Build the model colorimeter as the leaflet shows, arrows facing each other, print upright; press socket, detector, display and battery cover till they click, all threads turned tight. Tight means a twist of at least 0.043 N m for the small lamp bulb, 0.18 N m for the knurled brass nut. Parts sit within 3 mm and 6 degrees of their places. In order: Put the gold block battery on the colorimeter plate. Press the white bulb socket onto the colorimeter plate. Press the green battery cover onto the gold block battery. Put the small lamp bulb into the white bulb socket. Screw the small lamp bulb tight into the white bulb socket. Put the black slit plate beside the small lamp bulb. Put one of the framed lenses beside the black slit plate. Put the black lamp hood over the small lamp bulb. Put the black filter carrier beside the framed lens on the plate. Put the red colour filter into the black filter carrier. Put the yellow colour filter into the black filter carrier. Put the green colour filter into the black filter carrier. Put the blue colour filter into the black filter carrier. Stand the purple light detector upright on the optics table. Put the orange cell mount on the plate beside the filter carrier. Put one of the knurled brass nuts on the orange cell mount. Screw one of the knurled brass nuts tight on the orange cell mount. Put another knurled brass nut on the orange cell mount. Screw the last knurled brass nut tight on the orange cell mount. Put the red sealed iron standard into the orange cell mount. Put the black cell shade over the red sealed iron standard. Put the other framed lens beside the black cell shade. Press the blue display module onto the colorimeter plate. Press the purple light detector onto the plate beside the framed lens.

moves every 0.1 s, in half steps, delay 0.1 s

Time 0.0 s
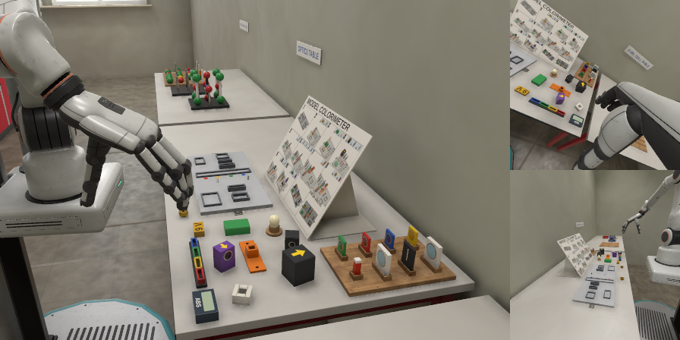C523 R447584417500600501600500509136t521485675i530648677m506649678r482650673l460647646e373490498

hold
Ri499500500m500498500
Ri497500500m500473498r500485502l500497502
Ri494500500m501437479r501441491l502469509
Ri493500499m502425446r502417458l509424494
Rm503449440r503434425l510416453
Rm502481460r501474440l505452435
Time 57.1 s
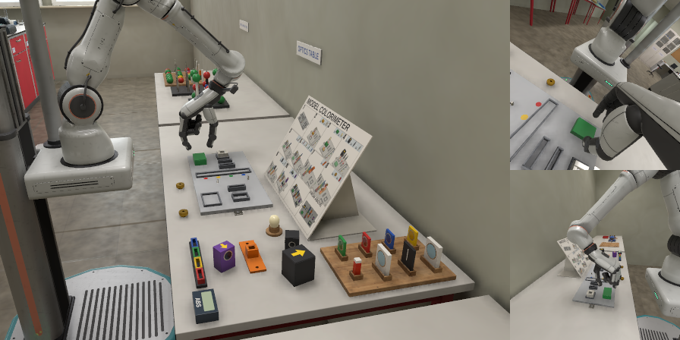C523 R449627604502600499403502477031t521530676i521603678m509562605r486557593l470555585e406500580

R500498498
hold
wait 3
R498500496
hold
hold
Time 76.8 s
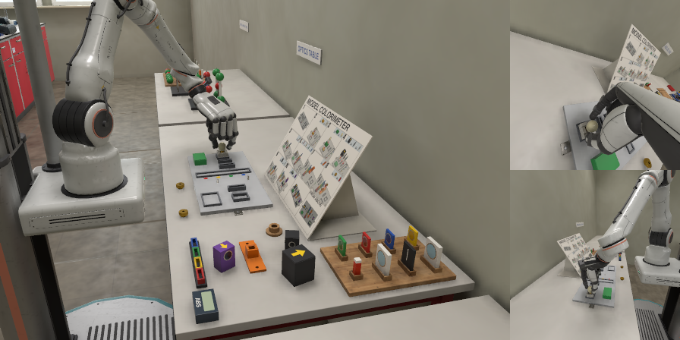C523 R469632614500600501585500447014t514541677i531591678m509563599r486559588l469558579e408503553

Rt497508499i502492499
Rt505509499i497491498
Rt507509499i495491498
Rt508505500i496495499
Ri496496499
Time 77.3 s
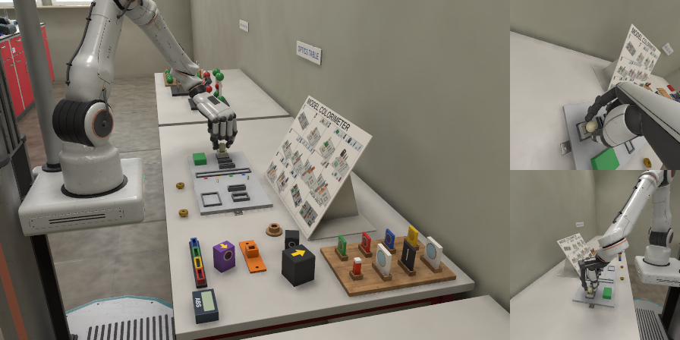C523 R469632614500600501585500447000t505552677i539579677m509563599r486559588l469558579e408503553

Rt508504499i495497498
Rt509504499i494497498
Rt511504498i493497498
Rt512505498i493496498
Rt512506498i494495498
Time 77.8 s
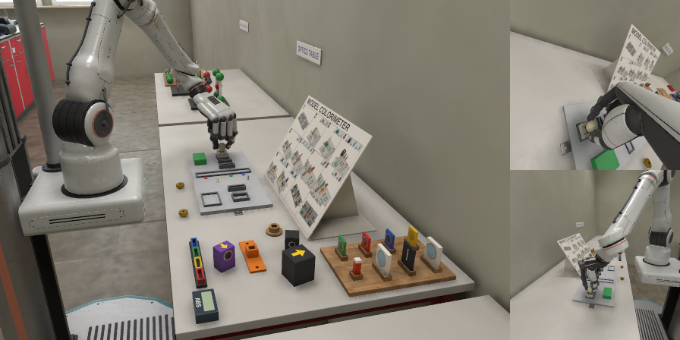C523 R469632614500600500585500447006t512546677i531585678m509563599r486559588l469558579e408503553

Rt511508498i495493498
Ri496493498
Rt504499500i497501500
Rt502496500i499504500
Rt500496499i500505499
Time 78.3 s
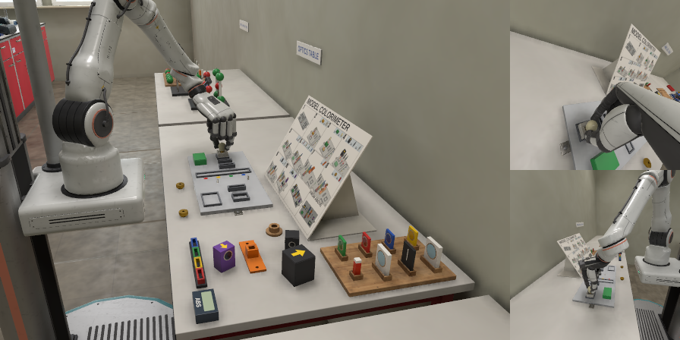C523 R469632614501600500585500447012t522543677i522589678m509563599r486559588l469558579e408503553

Rt495498499i505503499
R500500498t487501500i511499500
Rt483506500i516494501
Rt485509500i513492500
Rt494509500i506492500
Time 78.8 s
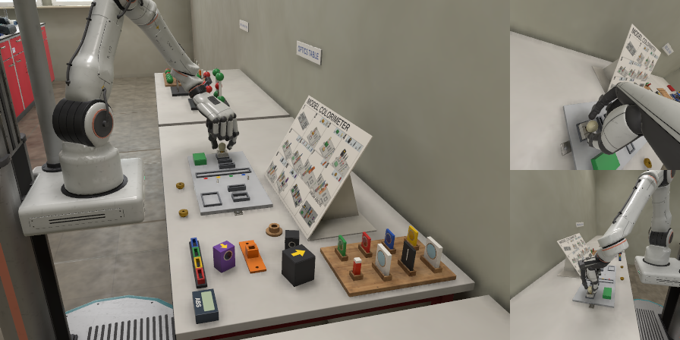C523 R469633614500600500585500447013t510542677i535590678m509563599r486559588l469558579e408503554

Rt502509500i498491499
Rt508509499i495490498
Rt508506499i495493498
Rt508505499i496496498
Rt509504499i496496498
